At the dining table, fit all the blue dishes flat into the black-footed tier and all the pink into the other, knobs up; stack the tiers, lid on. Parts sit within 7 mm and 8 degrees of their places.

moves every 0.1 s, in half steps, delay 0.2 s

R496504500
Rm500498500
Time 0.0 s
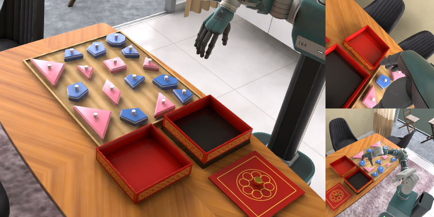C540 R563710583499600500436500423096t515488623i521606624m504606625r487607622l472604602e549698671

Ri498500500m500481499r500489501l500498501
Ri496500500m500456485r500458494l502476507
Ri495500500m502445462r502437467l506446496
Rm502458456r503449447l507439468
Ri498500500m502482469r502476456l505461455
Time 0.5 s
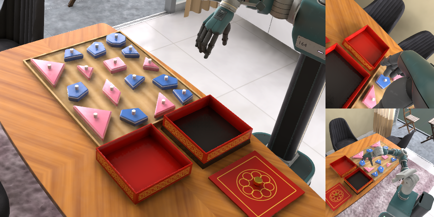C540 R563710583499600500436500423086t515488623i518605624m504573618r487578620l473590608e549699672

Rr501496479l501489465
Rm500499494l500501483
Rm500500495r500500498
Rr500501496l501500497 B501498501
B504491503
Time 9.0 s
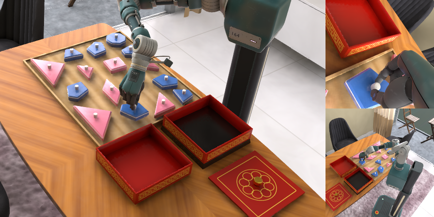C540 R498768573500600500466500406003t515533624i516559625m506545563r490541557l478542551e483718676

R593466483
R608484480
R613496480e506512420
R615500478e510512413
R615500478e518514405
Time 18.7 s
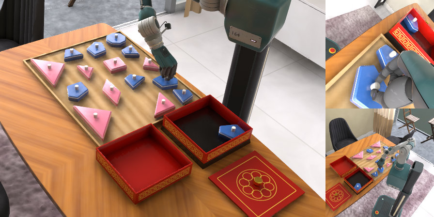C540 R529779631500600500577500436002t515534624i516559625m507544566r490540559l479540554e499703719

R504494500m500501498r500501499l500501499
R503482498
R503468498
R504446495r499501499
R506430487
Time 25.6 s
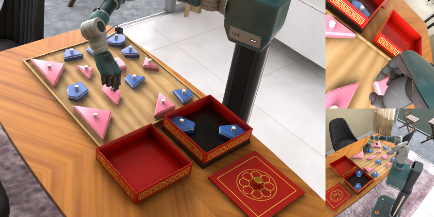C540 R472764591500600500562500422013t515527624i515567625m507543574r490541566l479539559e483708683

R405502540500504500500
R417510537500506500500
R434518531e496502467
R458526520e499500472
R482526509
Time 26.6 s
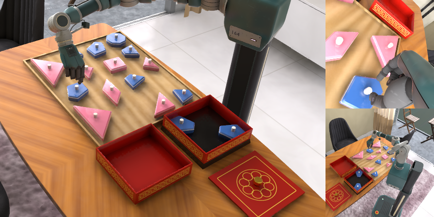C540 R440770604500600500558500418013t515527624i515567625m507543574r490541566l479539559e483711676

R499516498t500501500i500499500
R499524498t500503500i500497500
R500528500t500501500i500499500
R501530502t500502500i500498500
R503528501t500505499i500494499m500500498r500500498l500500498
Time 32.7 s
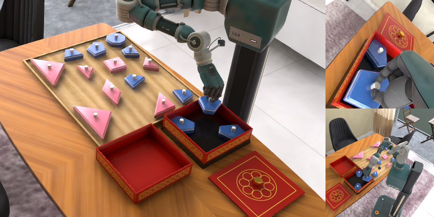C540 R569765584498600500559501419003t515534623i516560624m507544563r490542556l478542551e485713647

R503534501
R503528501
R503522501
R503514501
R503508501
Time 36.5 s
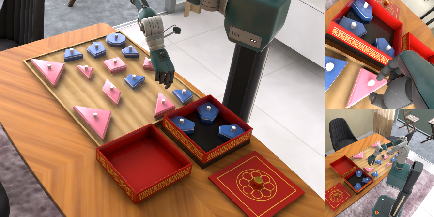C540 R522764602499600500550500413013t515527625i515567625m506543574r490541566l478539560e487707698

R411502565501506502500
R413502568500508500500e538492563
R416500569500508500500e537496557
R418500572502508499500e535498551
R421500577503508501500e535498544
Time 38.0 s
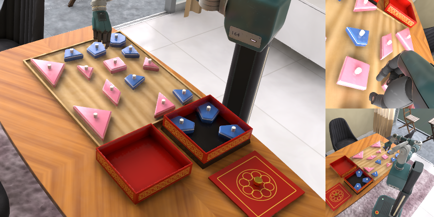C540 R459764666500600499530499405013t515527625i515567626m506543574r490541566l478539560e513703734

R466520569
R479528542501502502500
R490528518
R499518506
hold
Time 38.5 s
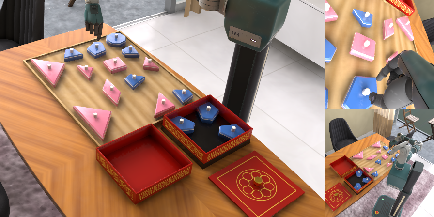C540 R451768681500600500527500404013t515527625i515567626m506543574r490541566l478539560e514704735

hold
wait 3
R501502497
hold
hold
hold
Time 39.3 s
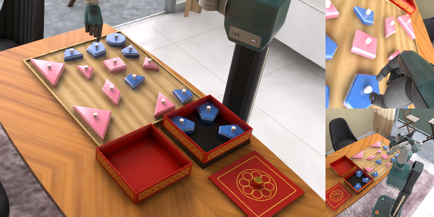C540 R451770681500600500527500404013t515527625i515567626m506543574r490541566l478539560e513704734

R502508499
R501516497
R500524496
R500530496t500501500i500498500
R501532497
R502528499t500504500i500496500
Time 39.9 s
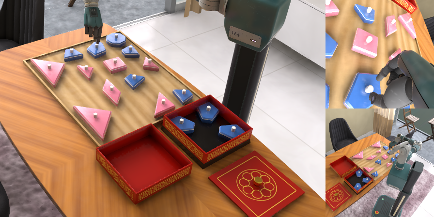C540 R451773681500600500527500404013t515527625i515567626m506543574r490541566l478539560e513704734

R502520499t500505499i500495499
R502512499t501510498i501491498m500500497r500500498l501501498
R502508499t500501500i500499500m500501500r500500501l501500500
Rm500500501r500500501
hold
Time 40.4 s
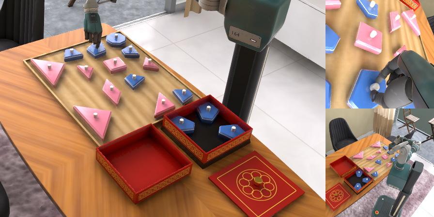C540 R450779681500600500527500404003t515533624i516560625m506543573r490541565l479539559e511705732

R502500499i500498500
Ri500495500
Ri500494500
Rt500502500i500498500
Rt501506498i501496498m500500499r500500499l500500499
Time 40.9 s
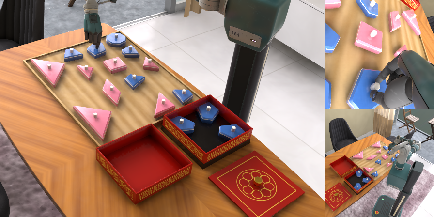C540 R450779681500600500527500404005t515531625i516560626m506543574r490540566l479539560e511705732

Rt501511497i502492496m500500497r500500497l500500497
Rt501510497
Ri501491497m500500497r500500497
Ri501492498m500500497r500500497l501501497
Rm500500497
Rm500500497r500500497
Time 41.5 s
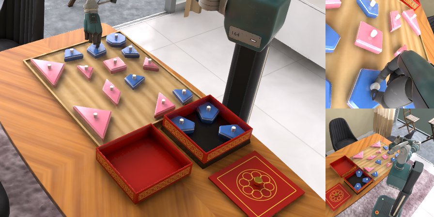C540 R450779681500600500527500404003t515533624i516558625m506544571r490540563l479539557e511705732

Rm500500497r500500497l500500498
R502500499501500497500
R502494499m500500497r500501497l500500498
R502482499
R504468500m500500497l500501498
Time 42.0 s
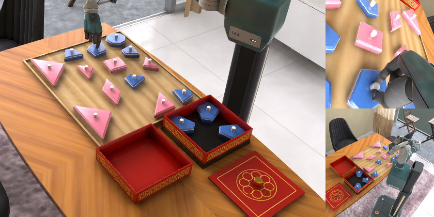C540 R450779681500600500527500404003t515533624i516558625m506544567r490540559l479540553e511705732

R507448496
R511432491m500501498r500501499l500501499
R523432473
R538444452500502500500
R553464430r499501499l500501500
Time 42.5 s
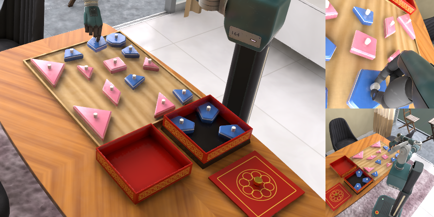C540 R452766679501600500527500404003t515533624i516558625m507544563r490542557l478541551e514703735

R564484418
R568496413500502500500e501504502
R569500411e495504496
R569500411
R570500412
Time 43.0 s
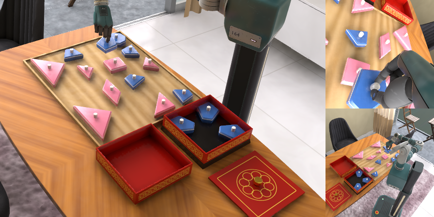C540 R465760662501600501526501403003t515533624i516558625m507545563r490543556l478542551e516702736

R570500412498502501500
R569500411
R570502412499502498500
R569500411
R570500412500502500500
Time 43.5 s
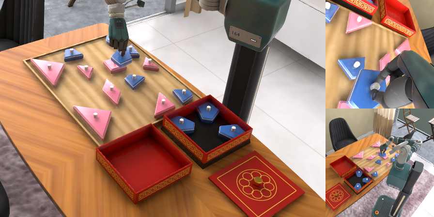C540 R484760637500600500524500403003t515533624i516558626m507545563r490543556l478542551e509700730

R570500412
R570500412498502501500
R570500412
R571500411
R571500411499502498500
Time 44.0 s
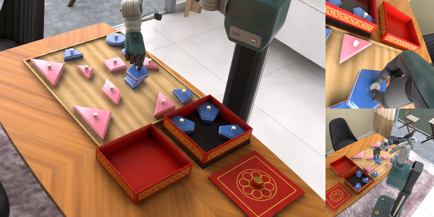C540 R502760614500600501523501403003t515533624i516558626m507545563r490543556l478542551e496703715

R572502413
R572500413498504501500e461514395
R571500414
R571498414
R571500414
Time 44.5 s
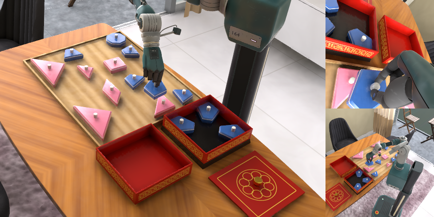C540 R520760590500600500522500402003t515534624i516558626m507545563r490543556l478542551e484708687

R572500413500502500500
R572500413e503506379
R571500414497502499500e514500381
R571500414
R572500416500502500500
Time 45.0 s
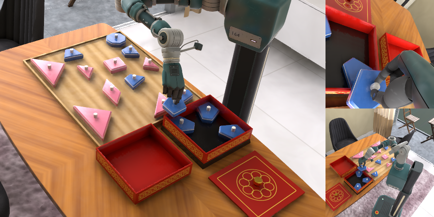C540 R536760570501600501521501402003t515534624i516558626m507545563r490543556l478542551e483711660

R570498417500502500500
R567500419t502508498
R561500425498502501500
R556502435e542496428
R542506451e533494448
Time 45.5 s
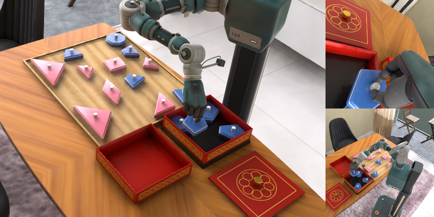C540 R555759545501600501519501402003t515533624i516558626m507545563r490543556l478542551e494713626

R527512471
R513510487
hold
hold
hold
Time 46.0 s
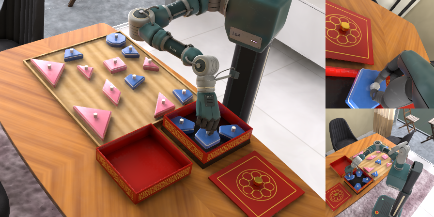C540 R562761535500600501519501402003t516533624i516558626m507545563r490543556l478542551e499714618

hold
R503502501498498501500
R504504502
R504512502498498501500
R504520502498498501500
R501530502498498501500
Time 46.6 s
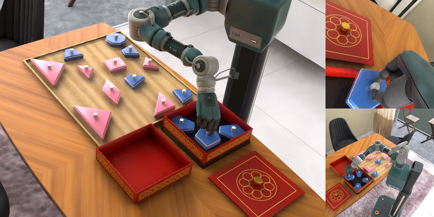C540 R563761536500600500519500402003t516533624i516558626m507545563r490543556l478542551e499714618

R501536502
R503542501
R503540501
R503534501
R502528499
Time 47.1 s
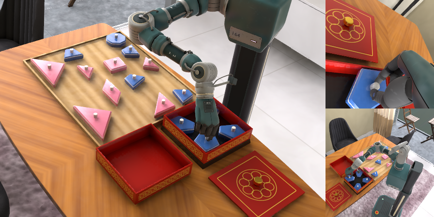C540 R563770536500600499521499402003t516533624i516558626m507545563r490543556l478542551e499720619

R503522501
R503514501
R503506501
hold
hold
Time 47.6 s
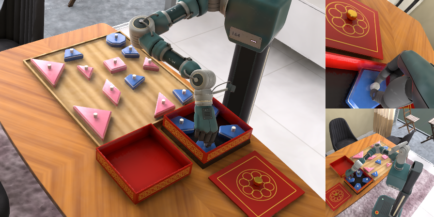C540 R563776536500600499521499402003t516533624i516558625m507545563r490543556l478542551e500722619

R501504502t500504499i500496499
Rt500499500i500499500
Ri500501500
Rt500498500i500502500
Rt500498500i500502500
Rt500497500i500503500
Ri500503500
Ri499504500m500500502r500498502l500499501
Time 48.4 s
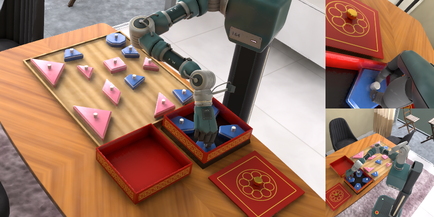C540 R562776536500600499521499402008t516530624i516561626m507545563r490543556l478542551e500723619

Rm500499507r500498506l501498505
Rt499499500m500500505r500500505l500499503
R503492501m500500503r500500503l501499505
R503478501m500498504r500500502l501499504e498476494
R503464501t500498500i500501499m500498504r500500502
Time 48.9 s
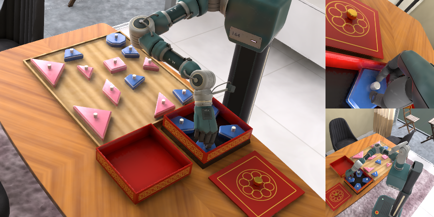C540 R563775536500600499521499402011t515529624i515566626m507544568r490541561l478540555e500722619

R502454506500498500500m500499504r500500502l501499502
R497456521500492500500r500500502l500500502
R492470546500486500500m500501502r500500502
R486486574500478500500r500500502
R481496596501470502500
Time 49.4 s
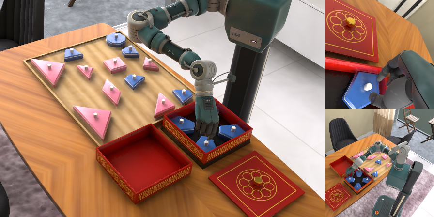C540 R562765540500600499526499403013t515527624i515567625m507543573r490541564l478539559e496716623

R480502606503464501500r500499501e455480589
R479504608503464501500
R479502608502464499500
R479504611502464499500
R479504611503464501500
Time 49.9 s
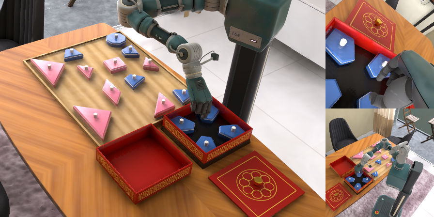C540 R556764567500600499553499415013t515527624i515567625m507543574r490540566l478539560e485713646

R479504611503464501500
R478504609503464501500
R478502609503464501500
R481506603503466501500
R482516590503470501500
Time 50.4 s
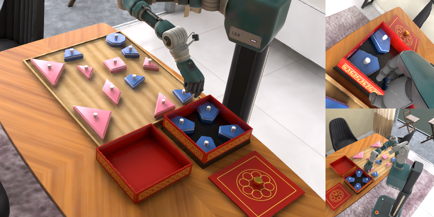C540 R550764596500600499577500436013t515527624i515567625m507543574r490540566l478539560e482710675

R487526565502478499500
R493532538502486499500
R498528516
R502516503
hold
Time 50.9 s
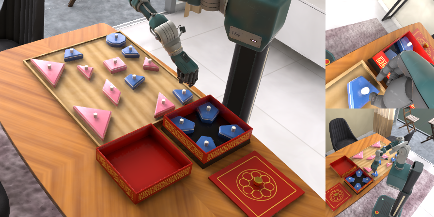C540 R547769611500600500587500450013t515527624i515567625m507543574r490540566l478539560e485710690

hold
hold
R502508499
R502516499t500501500
R501524502501500502500t500504500i500498500l501500499
R501528502t500501500i500500501l501500500
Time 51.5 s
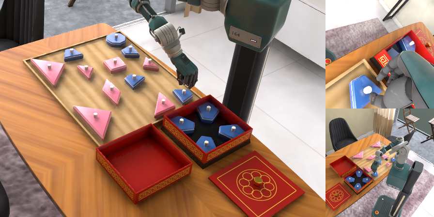C540 R547771611500600500587500450013t515527624i515567625m507543574r490540566l478539560e485710689

R503530501t500502500i500499500
R503526501t500506499i500494499m500500498r500501498l500500498
R503520501t500503500i500496500m499500501r501500500l500499500
R503514501t500502499i500497499m499500500r501500500l500500499
Rt501505498i501494498m500500498r500500498l500501498
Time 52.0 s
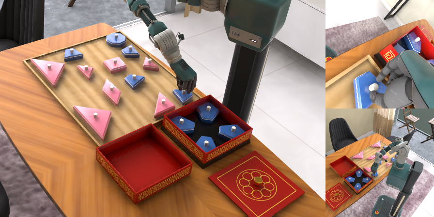C540 R547778611500600501587500451006t515532624i515563625m507543573r490540565l479539559e485713688

Rt501507498i501493498l501500497
Rt500504500i500496500m500500497r499500497l501500497
Rt500506499i500495499m500500497r500500497l501501498
Rm500500497l500500498
Rt500507498i501494498m500500497r500500497l500500498
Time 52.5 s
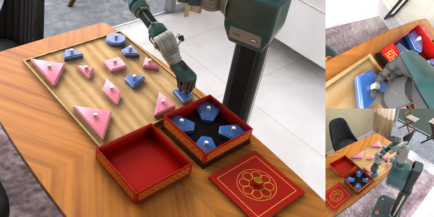C540 R547779611500600500587500451003t515534624i516560625m506543571r490540562l479539556e485713688

Rm500500497l500500498
Rm500500497r500501497l500501498
Rm500500497l500501498
Rm500500497r500501498
R503500501498500501500
R503496501m500501498r499501499l500501499
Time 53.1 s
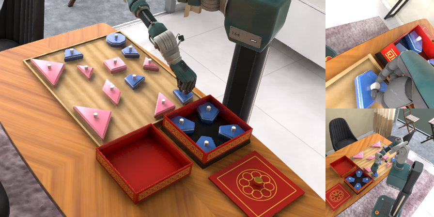C540 R547779611500600500587500450002t515534624i516559624m507543565r490541558l479540552e485713688

R503484501
R503470501
R503450498t501507498m500501500r500501499e500476507
R503436491e497470499
R507434470500498500500e493480474
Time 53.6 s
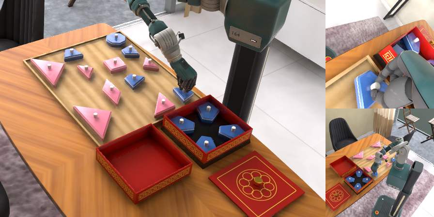C540 R547774611499600500587500450003t515534624i516559624m507544563r490542557l478542551e485711689

R508446445500496500500e488488444
R507464419500492500500
R509480404500492500500
R509492396500492500500
R508498395500492500500
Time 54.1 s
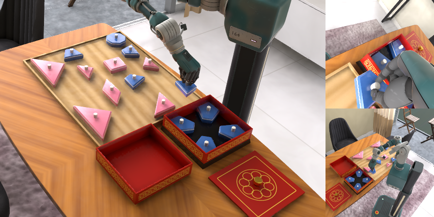C540 R547760598499600500589500454003t515534624i516559624m507545563r490543556l478542551e482708671

R511500395500492500500
R511500395500492500500
R509500396497492499500e523498407
R508500397497492499500
R508502405498494501500
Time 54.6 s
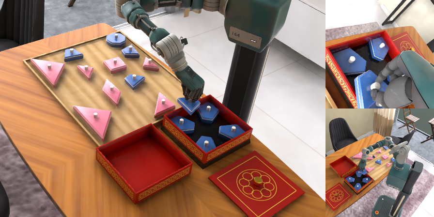C540 R549760572500600501592501460003t515534624i516559624m507545563r490543556l478542551e485711648

R509504418498494501500
R507508441498496501500
R504510466
R502508484
R502504496
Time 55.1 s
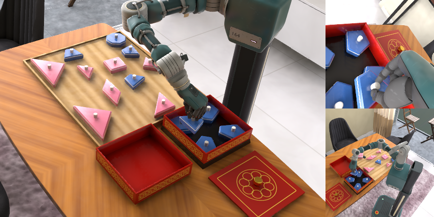C540 R550761548500600500594500466003t515534624i516559624m507545563r490543556l478542551e493712627

hold
hold
R503502501500498500500
hold
R501502502
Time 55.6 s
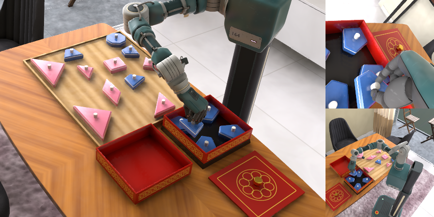C540 R550761547500600500594500466003t515534624i516559624m507545563r490543556l478542551e493713626

R500502500
R500508500498502501500
R500514500
R501524502
R503532501e502506499
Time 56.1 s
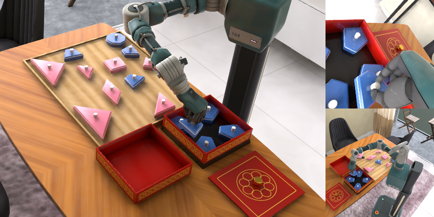C540 R550762547500600499594500466003t515534624i516559624m507545563r490543556l478542551e493713626

R503540501e502506499
R503540501
R503538501
R502530499
R500524500
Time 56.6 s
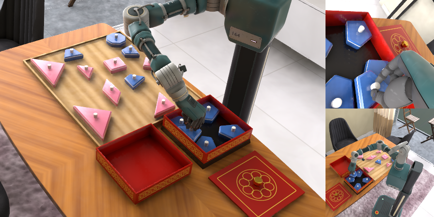C540 R550771547500600499594500466003t515534624i516559624m507545563r490543556l478542551e494717626

R501516502
R503510501
hold
R503504501
hold
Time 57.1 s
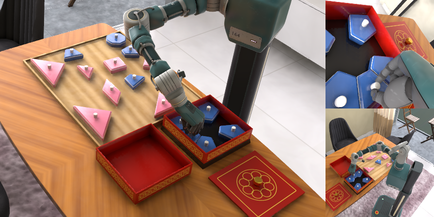C540 R550776547500600499594500466003t515534624i516560624m507545563r490543556l478542551e494719626

hold
Rt501503499i501497499
Rt500499500i500499500
Ri500501500
Rt500498500i500502500
Ri500502500
hold
R503492501t500498500m500500502r500499501l500499501
R503478501i499502500m500501504r500497503
R501464502t500496501i499504501m500499505r500498506l501498505
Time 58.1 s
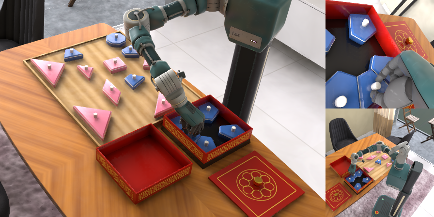C540 R550776547500600499594500466007t515532624i516562625m507545563r490543556l478542551e494719626

R499454506500502500500m500498507l501499504
R489456519500508500500m500499504r500500503l501498504
R476470540501518502500i500501500m499501504r500500502l500499504e470470550
R459484562501526502500t500499500m500500502r500500502l500500504e462472577
R448494579500532500500m500500502r500500502e459480603
